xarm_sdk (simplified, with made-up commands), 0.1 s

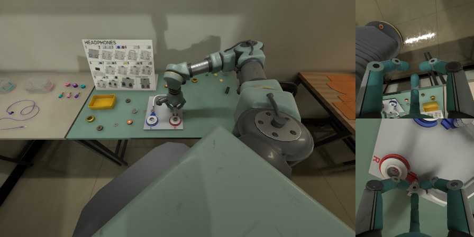R 409 -319 41, 0 -1 -100, 77 -64 1, 26, tips 0 -21 133, 18 10 133, -18 10 132. L 314 369 199, 0 0 -100, 42 91 0, 22, tips 0 19 133, 17 -10 132, -17 -9 133. Base. Head -41 55. Camera 78 -47 583, 42 -37 -82, -66 -75 0
right.set_servo_cartesian([409.5, -319.2, 41.4, 179.7, 0.2, 50.2])
right.set_gripper_position(153)
right.move_thumb(0.0, -20.5, 132.6)
right.move_index(18.0, 10.5, 132.7)
right.move_middle(-18.2, 10.5, 132.5)
left.set_servo_cartesian([314.3, 369.4, 199.4, -179.9, 0.0, 154.9])
left.set_gripper_position(133)
left.move_thumb(0.0, 19.1, 132.6)
left.move_index(16.7, -9.5, 132.4)
left.move_middle(-16.7, -9.3, 132.9)
base.move(0.0, 0.0, 0.0)
head.move(-41.2, 55.4)

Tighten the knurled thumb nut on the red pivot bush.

right.set_servo_cartesian([409.0, -318.7, 37.9, 179.8, 0.3, 76.4])
right.set_gripper_position(155)
right.move_thumb(0.0, -20.2, 132.5)
right.move_index(18.2, 10.7, 132.9)
right.move_middle(-17.6, 10.1, 132.8)
left.set_servo_cartesian([314.4, 369.4, 199.3, -180.0, -0.1, 154.9])
left.set_gripper_position(134)
left.move_thumb(0.0, 18.1, 132.7)
left.move_index(16.8, -9.6, 132.4)
left.move_middle(-16.4, -9.1, 132.8)
base.move(0.0, -0.2, 0.0)
head.move(-41.0, 55.4)
